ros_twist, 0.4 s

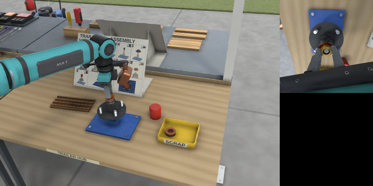R 603 -212 183, 0 0 -100, 95 30 0, 27. Base. Camera -200 -740 863, 73 35 -59, 39 -92 -6

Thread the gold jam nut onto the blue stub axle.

twist: {linear: {x: -0.001, y: 0.001, z: -0.001}, angular: {x: 0.00, y: 0.00, z: -2.10}}
gripper: {position: 0.000}
cmd_vel: {linear: {x: 0.000, y: 0.000}, angular: {z: 0.000}}
